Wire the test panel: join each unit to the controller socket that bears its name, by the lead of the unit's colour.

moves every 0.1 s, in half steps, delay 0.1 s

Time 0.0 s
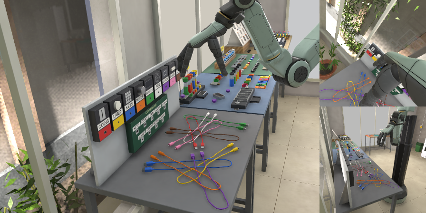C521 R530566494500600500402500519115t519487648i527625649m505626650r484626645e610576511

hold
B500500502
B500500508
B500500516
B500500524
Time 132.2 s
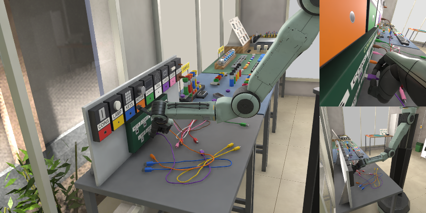C521 R480662576462589526552498585002t519541628i524570631m508554576r486551568e569600507

R480500504501498502500
R480500504i507469475
R477498503
R475498505501500502500i507469476
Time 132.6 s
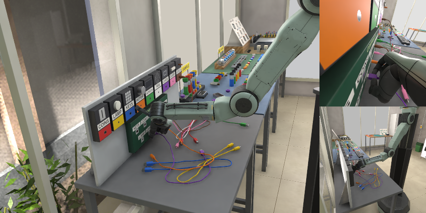C521 R478662576461588526552498585001t518542627i524571632m508554576r486551568e568600507

R473498504
R474496506
hold
hold
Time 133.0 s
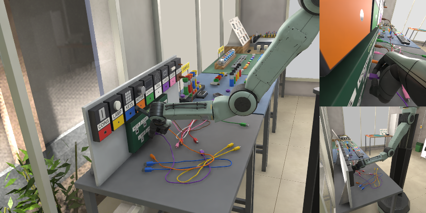C521 R477662576460588527553498585000t516543626i524571632m508554576r486551568e567599507

R478494505t509523487i506471480m500500499r500501499
R480494504t509520490i506475483m500501498r500501498
R483492504t508516492i505478486m500501497
R487492503t508512495i504482489m500501497r500501498
R491494502t506508497i503486492
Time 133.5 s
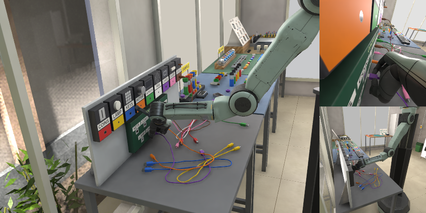C521 R478662576460588527552498585001t517543626i524571632m508555574r486552566e567599507

R497496503t505505499i502491495
R500496503t504503499i502492496m500499501r499500500
Ri501494497m500499502r500500501
Rt502503499m500499503r500500502
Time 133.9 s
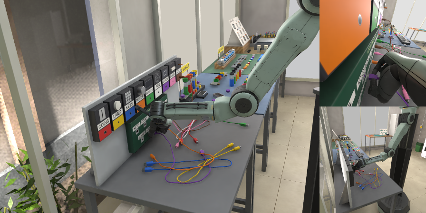C521 R478662577460588527552498585003t520540628i525570632m508555573r486552565e569600507

R498498501i501495497m500499503r500499502
Rt502503500m500499503r500499503
R498498501i501496498m500499503r500499503
Rt502505498i501494497m500500504r500499503
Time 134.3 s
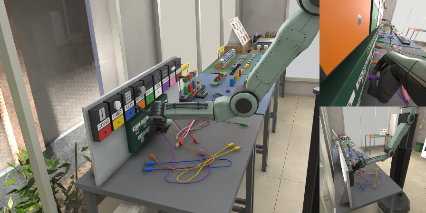C521 R478662577460588527552498585003t520540628i525570632m508553577r486551568e569600507

R497498503t502513494i502487493r500499503
R493498504t503521489i504479487r500499501
R490498503t504525486i505476484m500500499r500500499
R484498503m500500497r500501497
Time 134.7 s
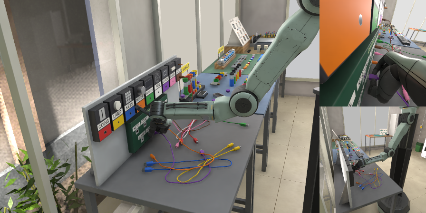C521 R477662577460588527552498585002t519541627i524570632m508553580r486550571e568599507

R480498504
R477498506i506475483m500501498r500501498
R475496505t506523488
R475496505
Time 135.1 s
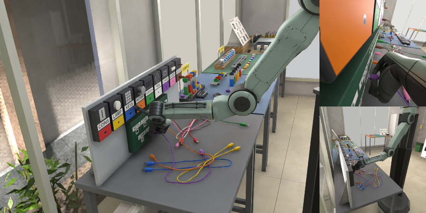C521 R477662577461588527552498585001t517542626i524570632m508554577r486552568e566598508

hold
hold
R484494503503496503500
R490492500504494507500
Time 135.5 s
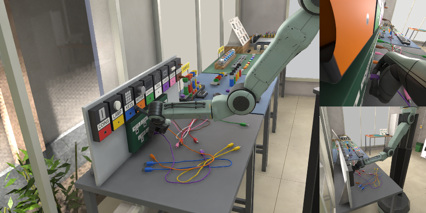C521 R476662577460588527552498585001t516542626i524570632m508554576r486552568e567599508

R502488496506494513500
R512486490506492516500
R517492489506494513500t508522488i506474481m500500499
R520496489505496509500t507524487i507472480
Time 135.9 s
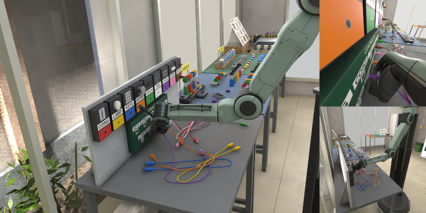C521 R477661576452583527549500587001t518543627i524571633m508554576r486552568e574603505

R515500490504498505500
R508502494
Rt506521489i506476484r500500499
Rt505517492i504479487m500501498r500501498
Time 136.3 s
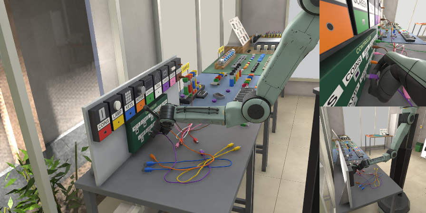C521 R479661575448580528548500588001t519542628i524570633m508554576r486552568e578605504

R498502501t505513494i504483490
Rt504512495i503485491m500500499
Rm500499501
hold
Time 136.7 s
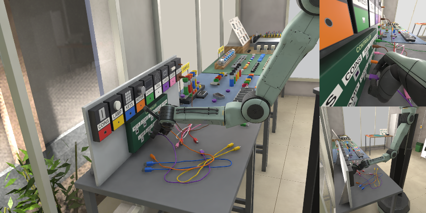C521 R479662575448581528548500588002t519541628i524569633m508555574r486553566e578605504

Rr500499501
hold
Rt504512496i502486492
Rt504511496m500500501
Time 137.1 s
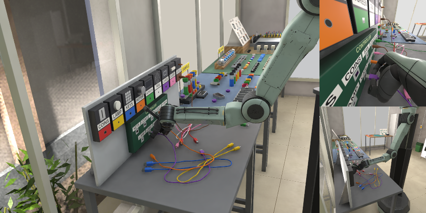C521 R479662575448581528548500588002t520541628i525569633m508554575r486552567e578605504

hold
Ri500487492
hold
hold
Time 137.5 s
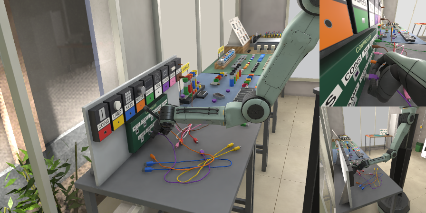C521 R479662575448581528548500588002t520541628i525569633m508554576r486552567e578605504

hold
R497498500
R494498502
R490500503
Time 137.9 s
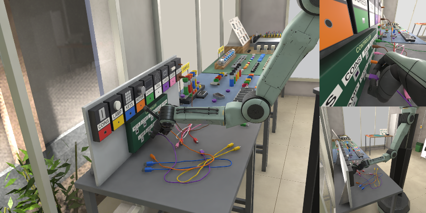C521 R479661575448581528548500588002t520541628i524569633m508554576r486552567e578605504

R487500503
R484498503t504513495i503485492
R480496504t504515493i503484491
R477496506t504517492i502482489
